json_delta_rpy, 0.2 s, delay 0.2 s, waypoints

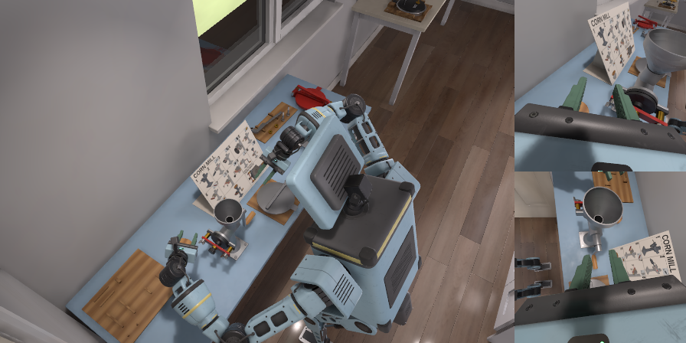R 464 14 385, 26 59 -77, 93 7 37, 30. L 588 335 265, 46 -79 -40, -89 -45 -12, 46. Base. Camera -39 710 1561, 36 -48 -80, -81 -59 -1

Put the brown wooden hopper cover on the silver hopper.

{"right": {"position": {"x": 8.5, "y": -98.8, "z": 14.7}, "rotation": {"roll": -4.5, "pitch": -12.0, "yaw": 1.0}}, "left": {"position": {"x": 58.6, "y": 13.7, "z": -84.0}, "rotation": {"roll": 7.5, "pitch": 8.7, "yaw": 12.5}}}
